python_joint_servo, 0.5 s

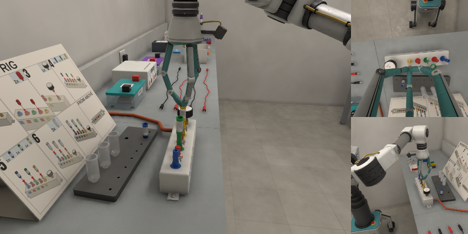R joints 126 50 -94 111 109 -98 3, 587 -219 154, 0 0 -100, 52 85 0, 0, tips 0 -6 200, 5 3 200, -5 3 200. Torso joints 194. Camera 486 400 393, 17 -89 -41, -98 -19 1
arm.servo_j([2.194, 0.877, -1.634, 1.939, 1.905, -1.712, 0.052])
arm.gripper.move(0.000)
arm.move_thumb(0.000, -0.006, 0.200)
arm.move_index(0.005, 0.003, 0.200)
arm.move_middle(-0.005, 0.003, 0.200)
torso.move(0.194)

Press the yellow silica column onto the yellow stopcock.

arm.servo_j([2.173, 0.880, -1.668, 1.949, 1.878, -1.671, 0.048])
arm.gripper.move(0.015)
arm.move_thumb(0.000, 0.008, 0.193)
arm.move_index(-0.014, -0.008, 0.191)
arm.move_middle(0.015, -0.009, 0.190)
torso.move(0.195)
